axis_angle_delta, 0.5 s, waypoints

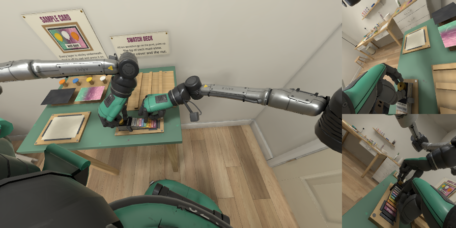R 333 242 834, -27 43 -86, -47 72 51, 0, tips 21 44 80, 17 50 125, 6 44 74, -10 40 66, -22 39 60. L 287 326 861, 1 1 -100, 84 -54 0, 20, tips 14 -29 124, 24 -64 125, 6 -64 125, -10 -43 56, -22 -42 51. Base. Head 23 47. Camera 143 30 1245, 50 27 -82, 38 -92 -7

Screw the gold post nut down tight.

right position: -0.1 0.1 -0.3; rotation: -0.96 0.20 0.17 0.1; thumb: 0.0 0.0 0.0; index: -0.2 0.8 0.1; middle: 0.0 0.0 0.0; ring: 0.0 0.0 0.0; little: 0.0 -0.1 -0.1
left position: 0.0 0.1 0.0; rotation: -0.01 -0.01 1.00 68.8; gripper: 2.6; thumb: -0.1 0.3 0.0; index: 0.0 -0.3 0.0; middle: 0.0 -0.3 0.0; ring: 0.0 0.0 0.3; little: 0.0 0.1 0.1
base: 0.0 0.0 0.0
